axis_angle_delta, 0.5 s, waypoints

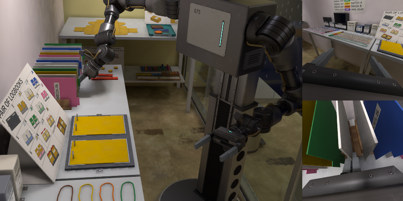R 456 -528 914, 61 -34 -72, -49 -87 0, 2. L 360 290 949, 99 1 -17, -2 -98 -17, 110. Base. Camera 1116 895 1616, -56 -69 -46, -79 61 5

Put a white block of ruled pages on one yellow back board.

right position: 0.0 -0.3 -0.2; rotation: -0.95 0.30 0.00 0.5; gripper: 2.0
left position: 0.0 -0.1 0.1; rotation: 0.98 -0.20 -0.01 0.1
base: 0.0 0.0 -0.1
